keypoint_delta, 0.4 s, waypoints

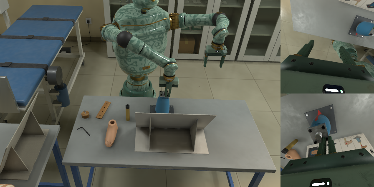R 181 965 1199, 1 100 -1, 100 -1 -5, 8. L 449 805 1289, 0 100 -1, -100 0 3, 85. Base. Camera 1868, 1 62 78, 100 -1 0

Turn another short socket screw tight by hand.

R502498501510499498494499499 L501500500 B500500500
